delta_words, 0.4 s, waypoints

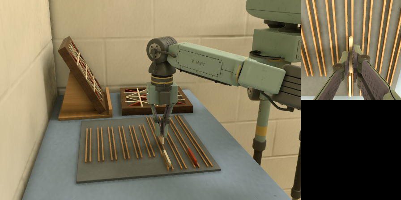R 33 402 898, -1 100 0, 99 1 15, 5. Base. Camera 1281, 0 32 95, 100 0 0

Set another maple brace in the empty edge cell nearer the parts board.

R right 26 up 44 away 148 cw 18 close 5
